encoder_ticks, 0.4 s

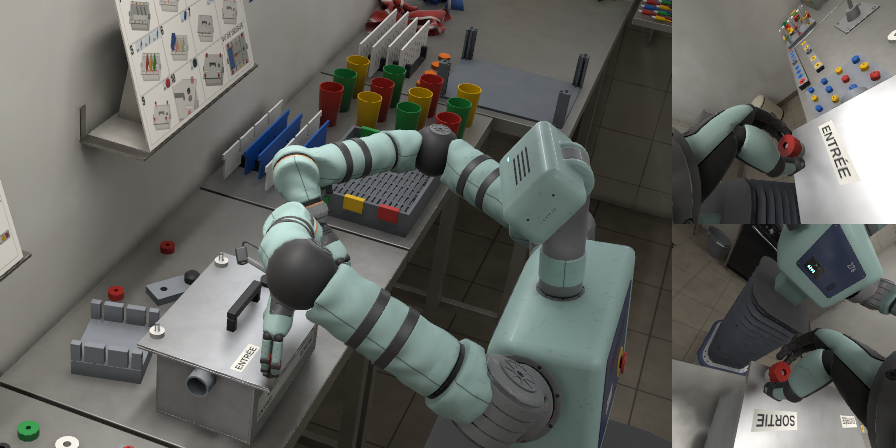R joints 92 53 -71 91 -88 116 47, 433 -120 163, 1 1 -100, -90 44 0, 35, tips 12 16 104, 20 63 105, 6 63 105. L joints 122 38 -105 96 -108 129 -45, 436 113 163, -1 0 -100, 33 -94 -1, 33, tips 14 -17 104, 19 -62 105, 5 -62 105. Torso joints 228. Base. Camera -36 1379 1256, 25 -81 -53, -93 -36 11
3091,2651,1245,3081,1052,3368,2578,35,12,16,104,20,63,105,6,63,105,3438,2477,852,3142,818,3519,1533,33,14,-17,104,19,-62,105,5,-62,105,228,0,0,2048

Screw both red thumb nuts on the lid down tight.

3304,2532,984,3042,895,3602,1880,35,12,16,104,19,64,105,6,63,105,3280,2541,1006,3020,949,3567,1999,34,13,-16,104,20,-62,105,5,-63,105,227,0,0,2048
